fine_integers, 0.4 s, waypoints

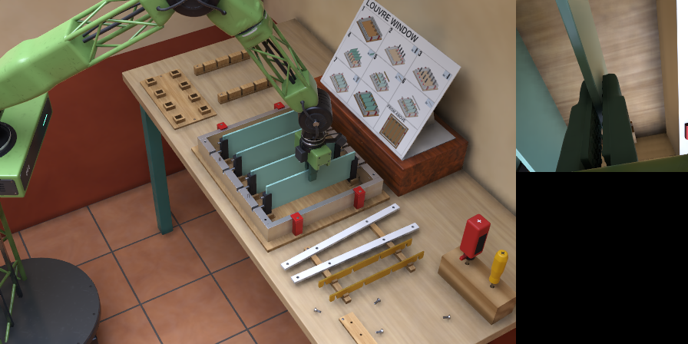R 929 3 74, 0 -1 -100, 50 -87 1, 5. Base. Camera 809 -1462 1493, -1 73 -69, 100 1 -1
92932,347,7385,30312,8033,-25,466,0,0,0

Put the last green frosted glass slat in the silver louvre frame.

92959,362,6098,30355,8184,31,0,12,-30,3
